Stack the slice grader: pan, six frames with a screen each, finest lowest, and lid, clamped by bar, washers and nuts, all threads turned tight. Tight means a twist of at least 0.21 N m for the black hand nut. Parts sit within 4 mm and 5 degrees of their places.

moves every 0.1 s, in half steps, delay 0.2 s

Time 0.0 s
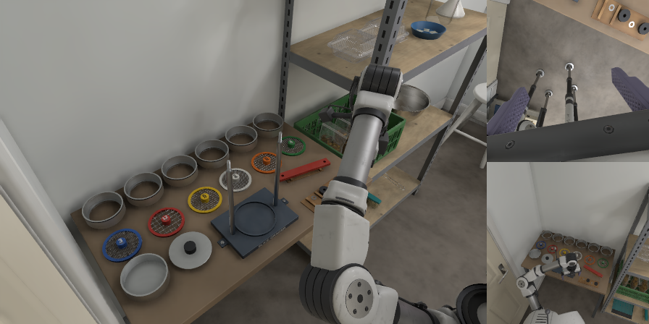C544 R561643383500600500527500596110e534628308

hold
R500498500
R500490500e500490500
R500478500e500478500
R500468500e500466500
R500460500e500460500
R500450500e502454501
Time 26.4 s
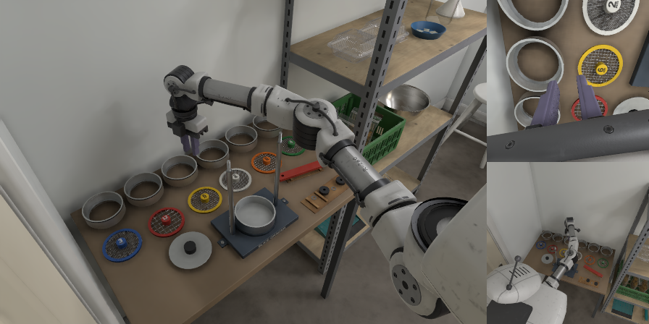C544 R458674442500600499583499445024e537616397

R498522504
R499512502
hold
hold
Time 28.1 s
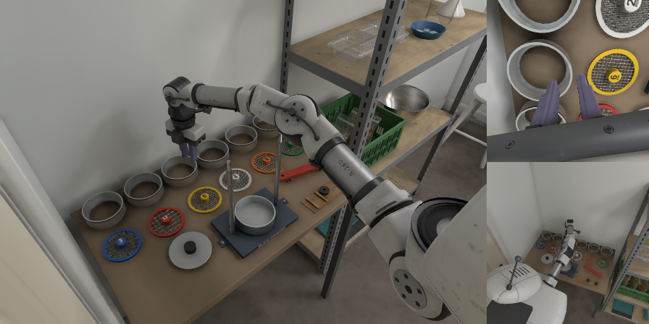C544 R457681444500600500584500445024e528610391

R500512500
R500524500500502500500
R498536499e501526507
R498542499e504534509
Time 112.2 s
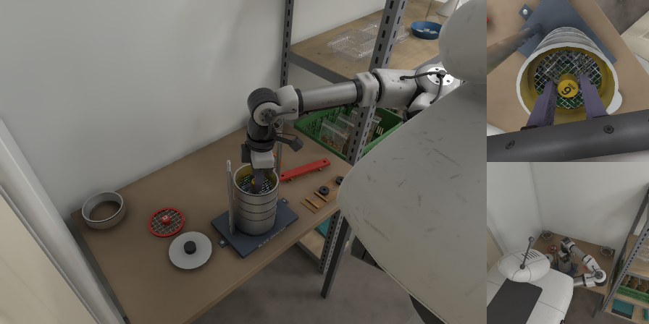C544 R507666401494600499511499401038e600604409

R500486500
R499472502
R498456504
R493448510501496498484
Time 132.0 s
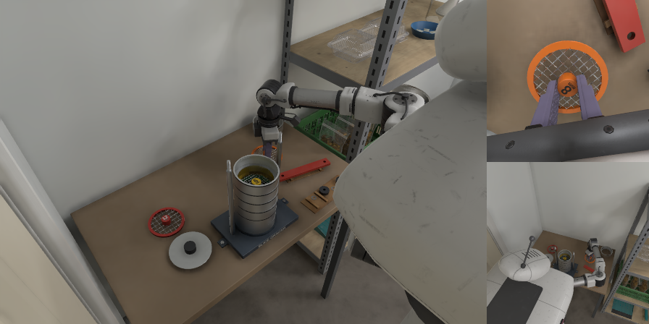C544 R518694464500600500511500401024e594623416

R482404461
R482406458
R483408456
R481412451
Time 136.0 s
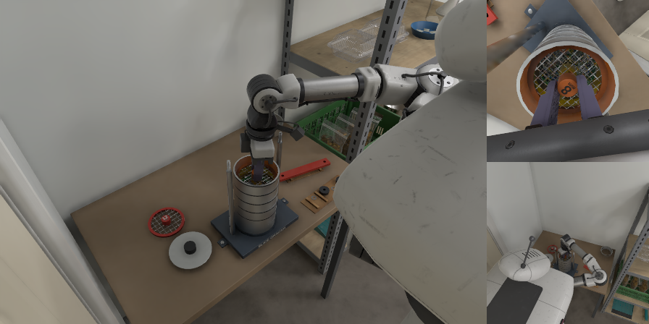C544 R507658402494600499512500401024e600605410

hold
R500494500
R500482500
R501464503
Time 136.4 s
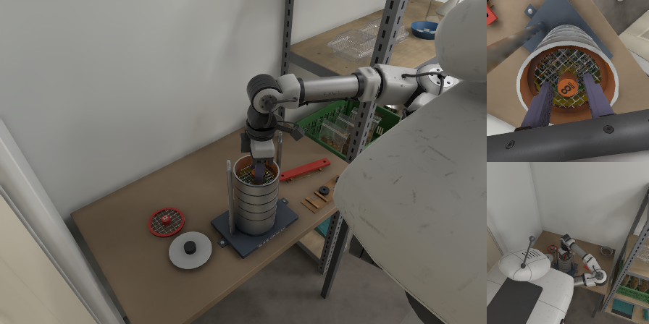C544 R507658402494600499512500401040e600605410

R503446506
R506450519500496500484
R509470539500490500500
R512492561500486500500
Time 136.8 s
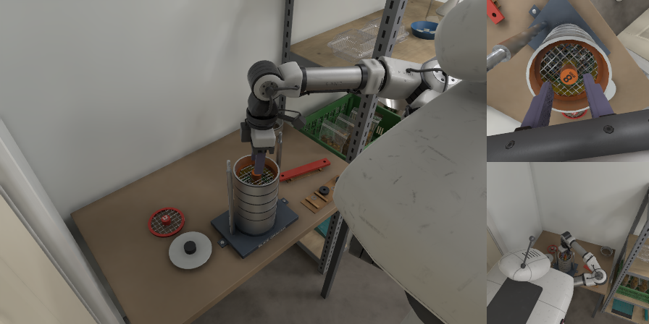C544 R507649403494600499512500401040e600602409

R519506583501482498500
R525514597501478498500
R526522603501476498500
R526530603501474498500
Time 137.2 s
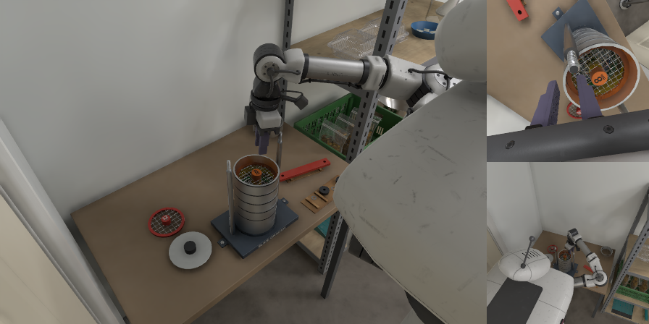C544 R510648417495600498524500403024e602604409

R524536602503474499500
R525538600503476499500
R525540600503476499500
R524542599503476499500
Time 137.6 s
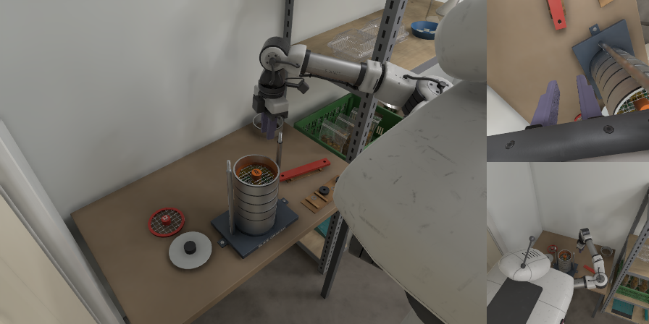C544 R516654439496600498541500409024e602611410

R524542599504474497500
R525542600504474497500
R525540600503476499500
R524540599503476499500
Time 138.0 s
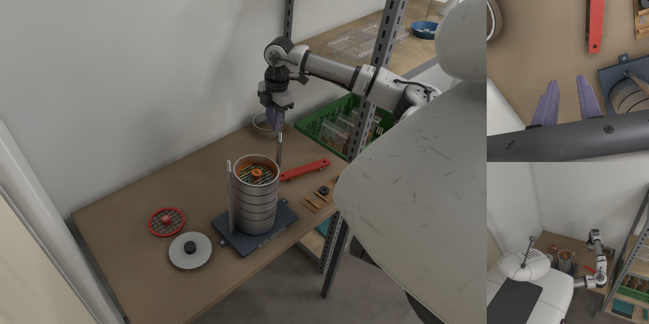C544 R522663460498600498557499418024e599617413

R524542599503476499500
R523542601505476498500
R524542602505476498500
R523544596503476499500
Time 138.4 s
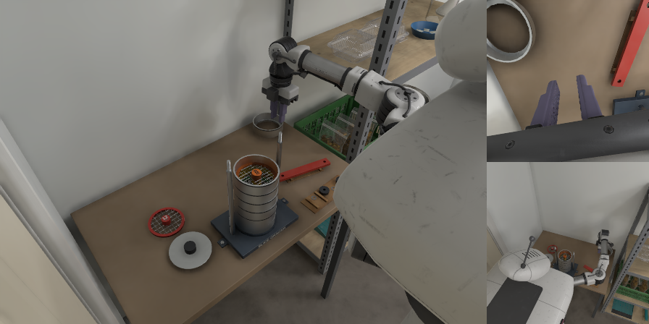C544 R528672481499600498571499430024e591621417

R520552586503478499500
R513556564503484499500
R508558541504490497500
R503546520
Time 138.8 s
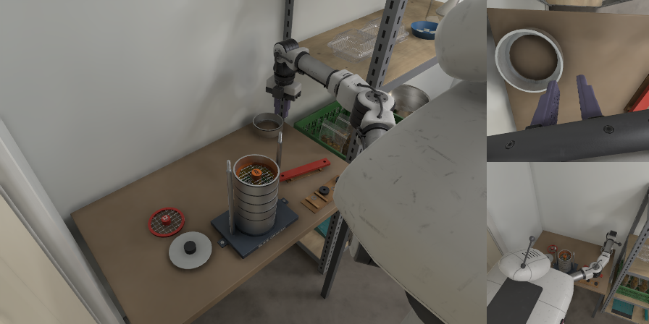C544 R533682500499600498582499442024e577626421

R499530506
R501516503502500501500
R499506502
hold
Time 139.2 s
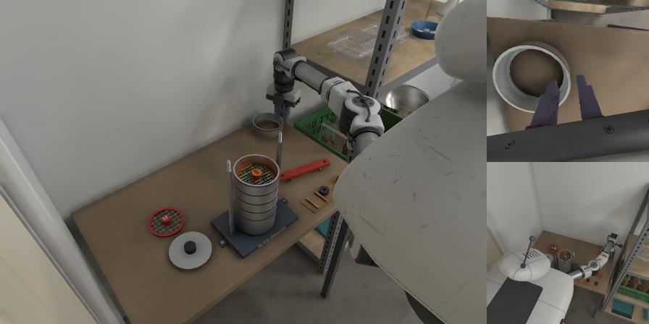C544 R534690504500600500583499445024e570630422

hold
hold
R500514500
R501528498
R499538497
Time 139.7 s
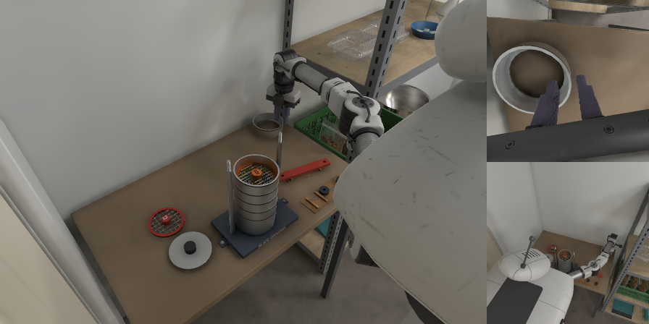C544 R534691504500600500583500445024e570631422

R501538498
R500532500
R500522500
R498510499
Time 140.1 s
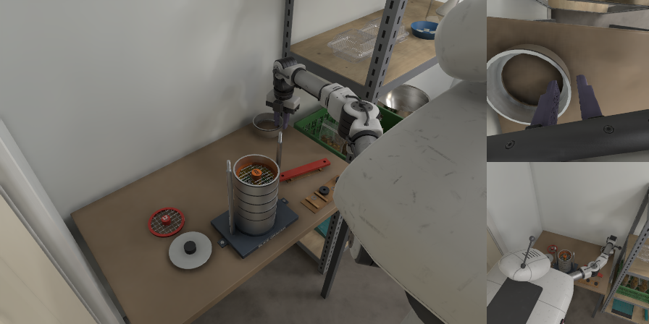C544 R534698504500600500583500445024e570634422

hold
hold
R500500500500500500476
hold
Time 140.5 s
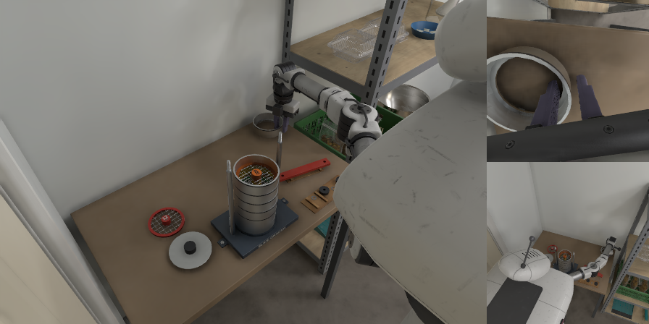C544 R534701504500600500583500445024e570636422

hold
hold
hold
hold
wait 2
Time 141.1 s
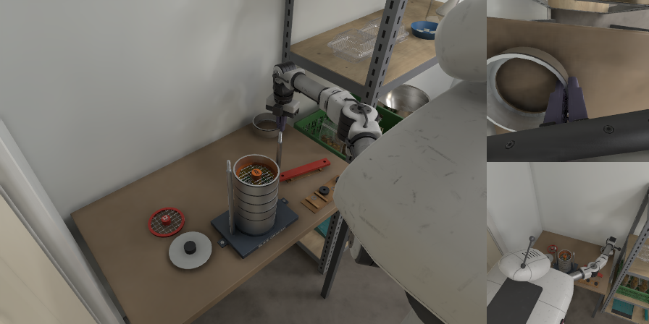C544 R534701504500600500583500445003e570636422

R500488500
R500470500
R500444500
R498422495
R493412476
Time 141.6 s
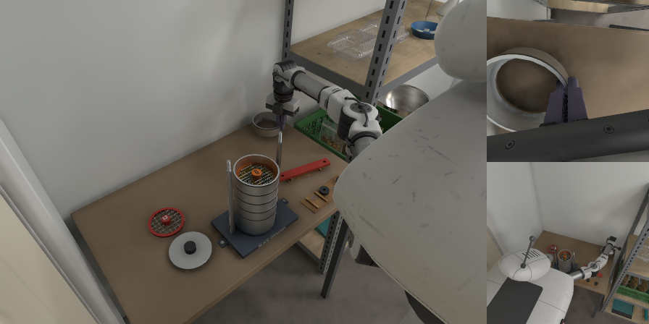C544 R534698504500600500583500445003e570634422

R486414454
R480426432
R474438418
R472446410
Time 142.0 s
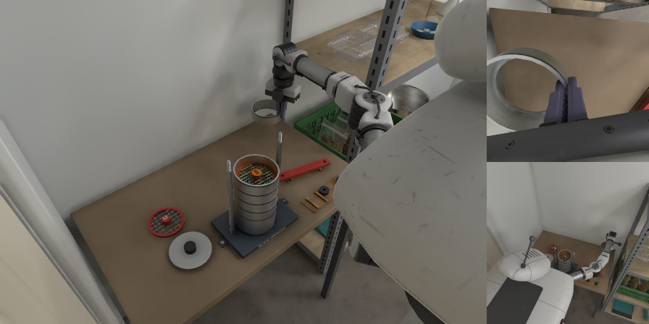C544 R532681499500600500583500445003e577626421

R473448408
R473448408
R471448407e530482487
R470448409
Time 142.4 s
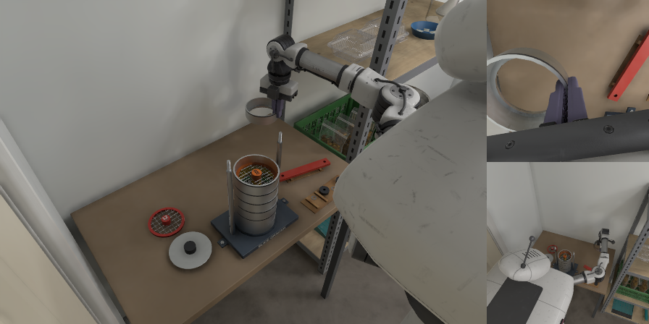C544 R527670483501600501583500445003e589619417

R472448410
R470448409
R471448407e509456487
R471450407e507442483
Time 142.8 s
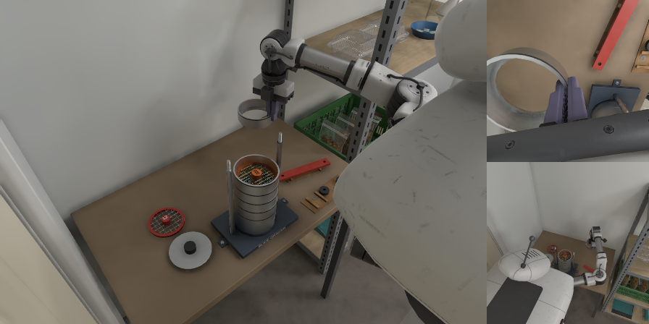C544 R520658461500600501583500445003e595614414

R471452407e504446484
R469456406
R468462403
R469472401
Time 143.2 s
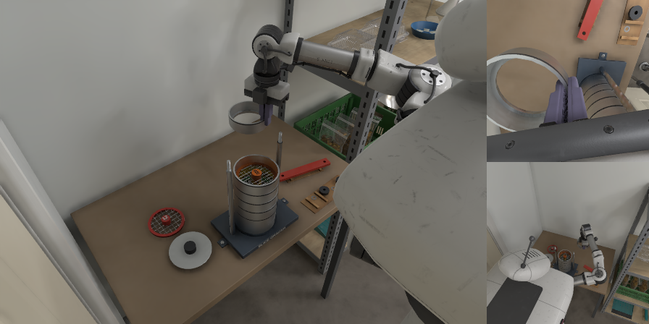C544 R514647441501600501583500445003e597604411

R472482401
R488490400
R508494402
R534498407
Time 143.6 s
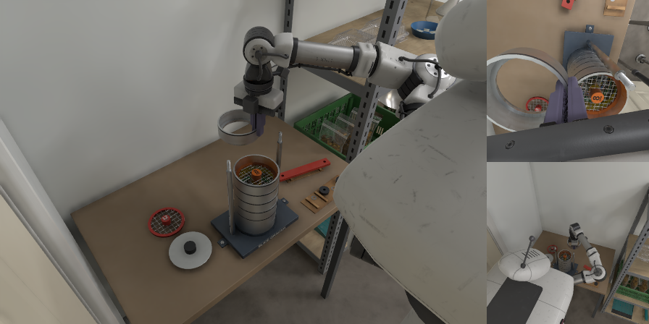C544 R507641420500600501583500445003e595598410

R547502417
R547510434
R535516453
R518516476
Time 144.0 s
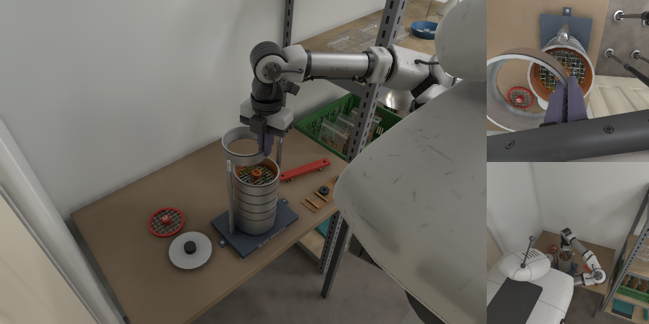C544 R513641401500600501583500445003e602596406

R507514490
R502508496
hold
hold
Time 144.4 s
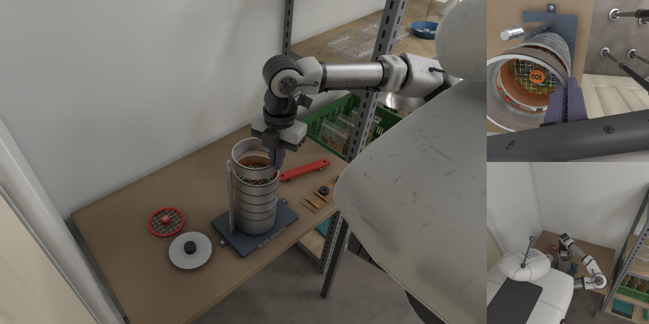C544 R518645394500600500583500445003e607598403

R499504502499500502500
R501510503496500503500
R501514503495500504500
R501514503495500504500
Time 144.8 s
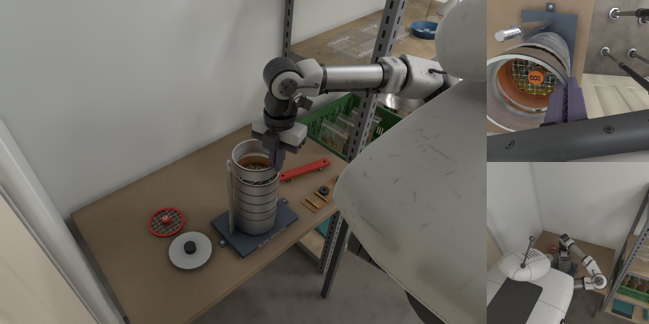C544 R518646394500600499583500445003e607599404

R501514503
R500512500
R498510499
R498508499
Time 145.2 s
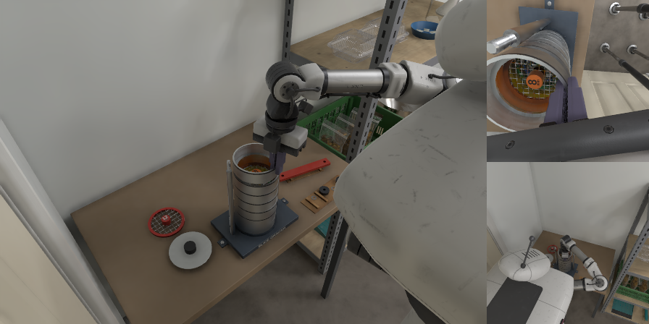C544 R518649395498600496583500445003e609602404

hold
R501502498
hold
hold
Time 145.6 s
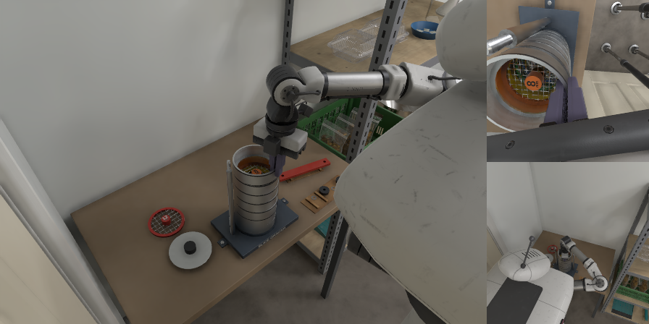C544 R518650394497600497583501445003e609603404

R500502500499500497514
hold
hold
hold
hold
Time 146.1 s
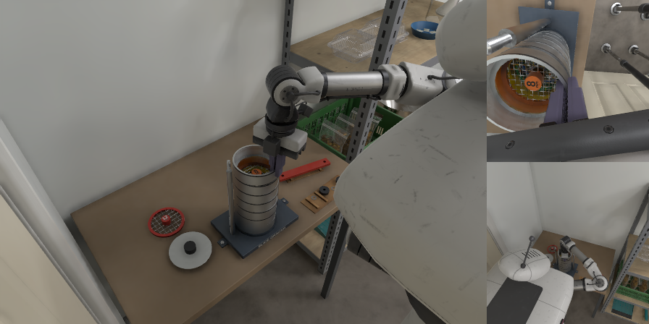C544 R518650394497600497583501444003e609603404

hold
R500498500
R500488500
R499472502
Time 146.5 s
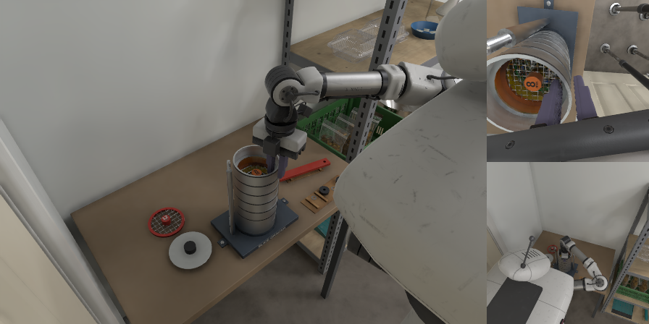C544 R518650394498600497583500445017e608603404

R495456504e497474494
R488448509500502500529
R472460523500510500500
R453480541500516500500
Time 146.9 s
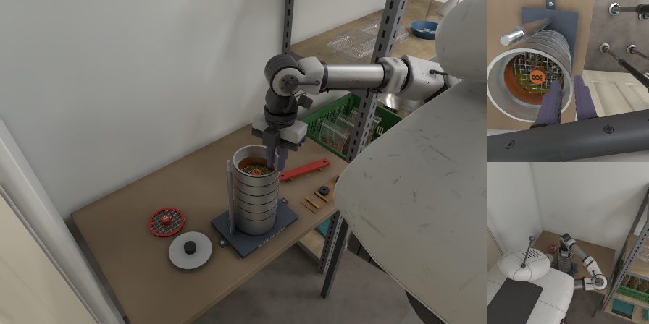C544 R517643395498600497583500445017e608600403

R433494557500520500500
R418500563501524498500
R407502554503526499500e409492537
R401502540503528499500e401508540
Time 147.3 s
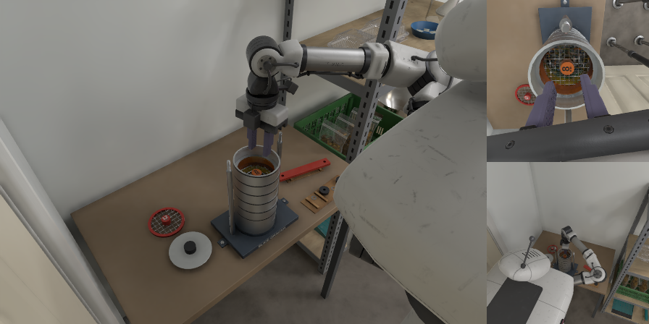C544 R506639405498600497576500435040e599595407

R398510516503528499500e399504532
R399520493503528499500
R403538482503528499500e404514521
R408558482502528501500e408540523
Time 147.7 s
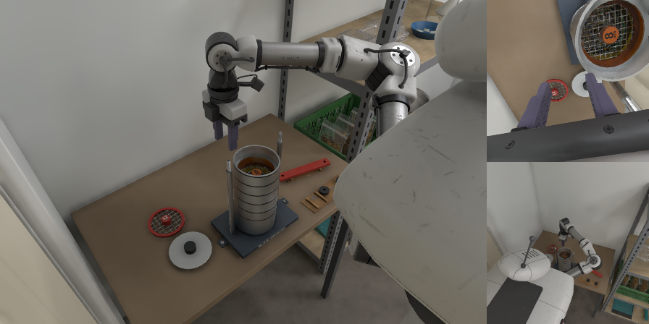C544 R485641411499600498561499421046e578594414

R416574484502528501500e415542518
R423582483501528498500
R427586483501526498500
R429588484502526501500
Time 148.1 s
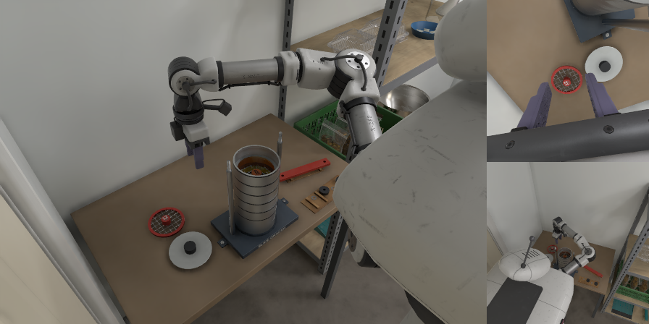C544 R466653408499600499543500410046e558599418

R431588485502526501500
R432588486500526500500
R438592485500524500500
R448592488502520501500
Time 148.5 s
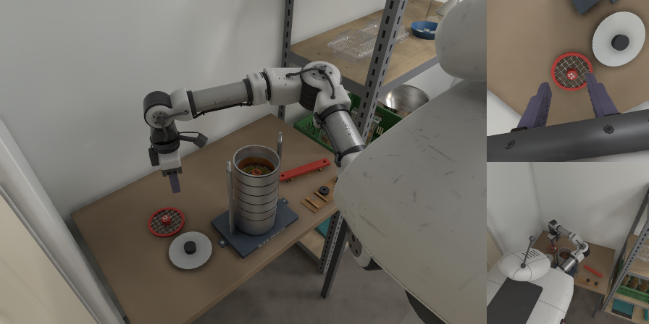C544 R451671405500600500525500403046e541606419

R465582493502514501500
R482566495
R495544497
R498524499
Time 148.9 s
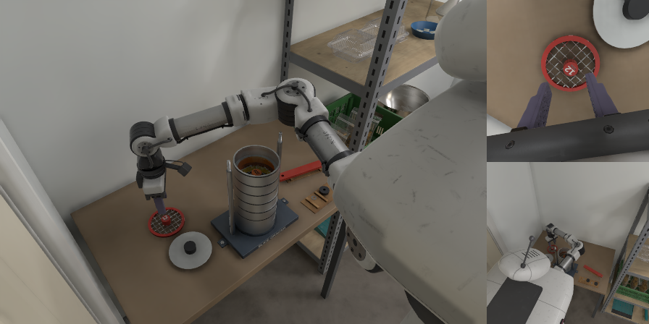C544 R441689403501600500512500401046e529616417

R501512498
hold
R500500500500502500500
hold
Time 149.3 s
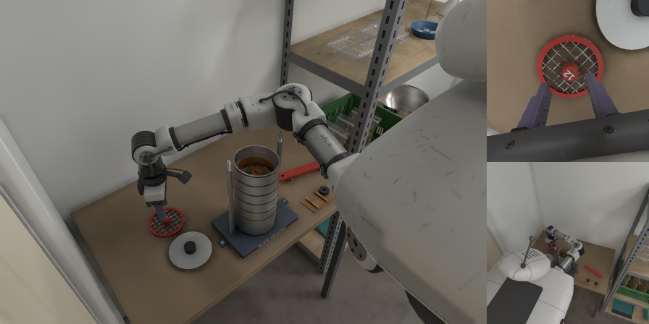C544 R441694403500600500512500401046e528619417

R500500500500500500500
hold
Re494474494
Re489444487
Re483434482
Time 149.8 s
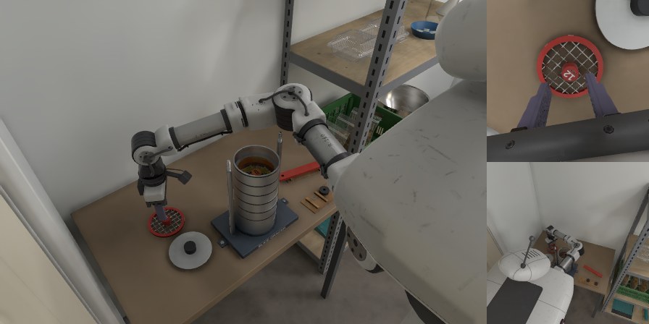C544 R441694403500600500511500401046e528619417

Re485432478
Re480434473
R502500501e479438471
Re485458478
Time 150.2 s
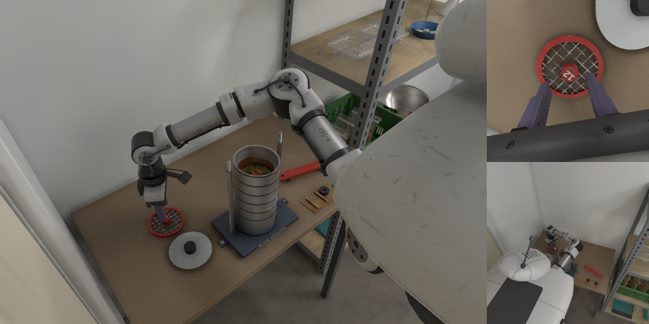C544 R441694403500600500512500401046e525606413

hold
hold
R500502500
R501512498e501516507
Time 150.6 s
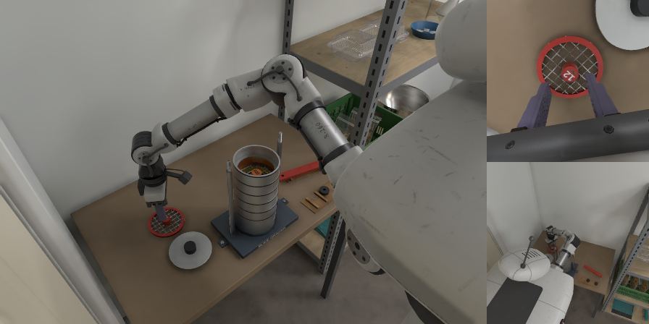C544 R441694403500600500512500401046e522597409

R501524498498500499500e502532513
R501534498e501534512
R502538496e496528507
R500530496
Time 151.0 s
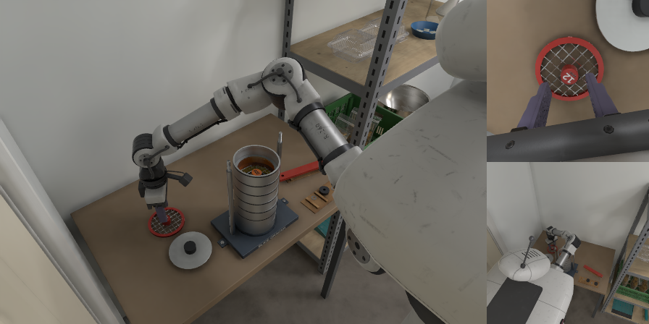C544 R441696402500600500512500401046e522601410

R501520498
R500510500
hold
hold
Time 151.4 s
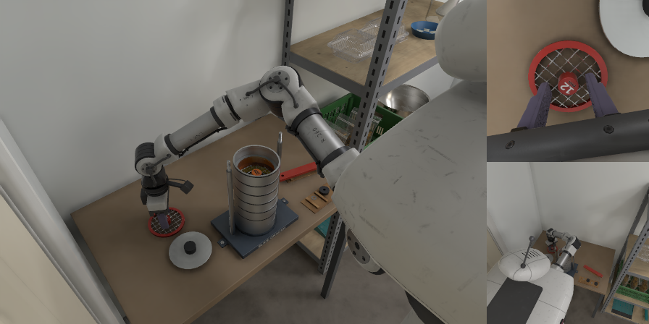C544 R441703402500600500512499401046e521605411

R500500500500500500460
R500500500500500500460
R500500500500500500460
R500500500500500500462
hold
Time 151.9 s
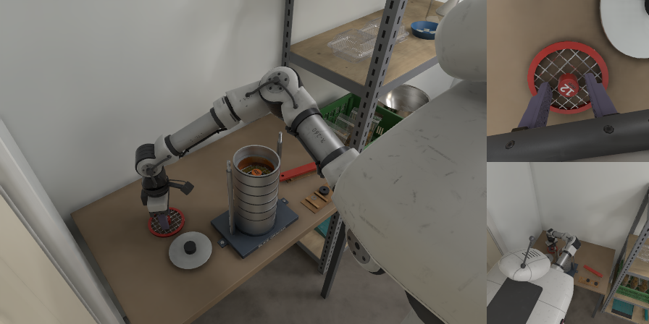C544 R441704402500600500512500401038e521605411

hold
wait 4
R500486500
R500468500
R502442501
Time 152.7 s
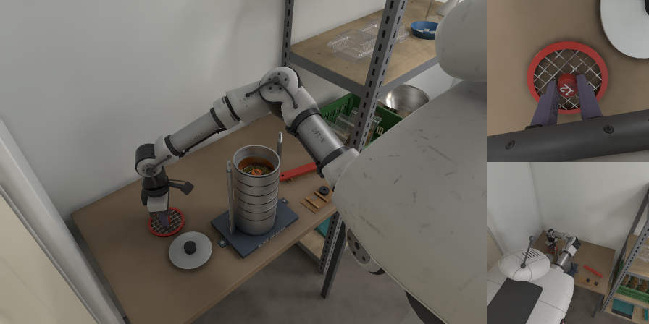C544 R441704402500600500512499401024e521605411

R505420503e531476505
R516404504e547484514
R530400507e559494521
R540398510e564496521
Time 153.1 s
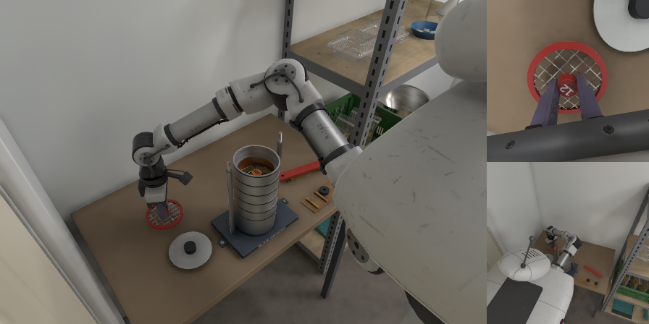C544 R441692402500600500512500401024e524600411

R543398512e563498518
R546400511e558502515
R546402511e554494509
R550402513500500500500e553482503
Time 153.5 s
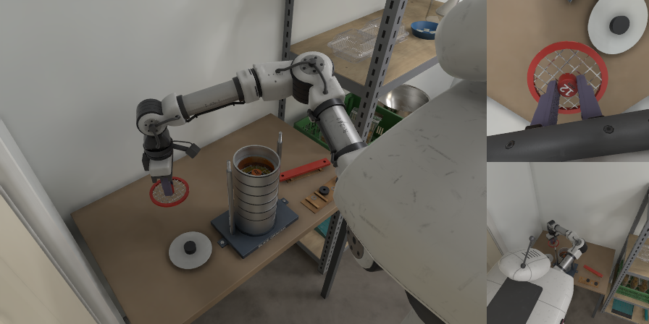C544 R449670404500600500511500401024e538599415

R555406512e554490504
R568416514e562492504
R578428520
R591444522
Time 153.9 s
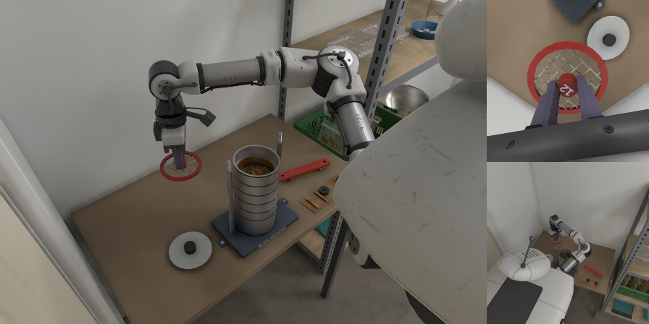C544 R460649406499600500511500401024e550597417

R600462520
R607480517
R608494511
R601500486
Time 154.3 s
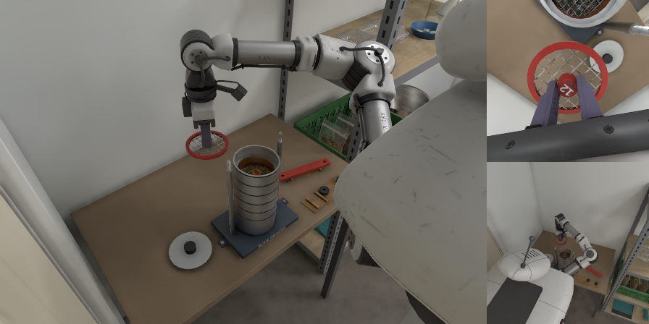C544 R479637410499600500511500401024e568594416

R590502464
R567510457
R542518461
R520520476
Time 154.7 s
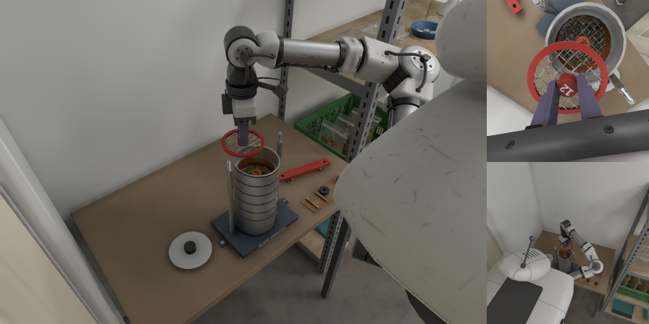C544 R501636408500600500511500401024e589595411

R506516489
R502510496
hold
hold
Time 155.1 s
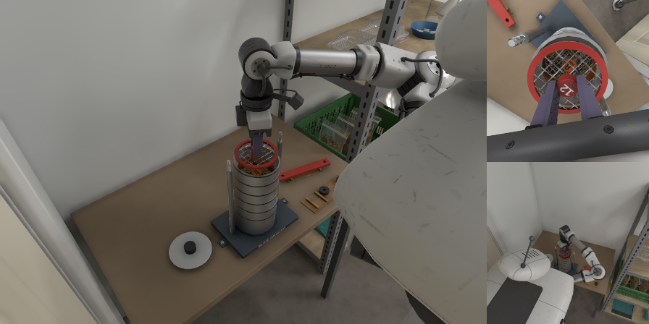C544 R506639402500600500511500401024e595597410

hold
R498506499500500504500
R499510497500500509500
R501514498500500509500
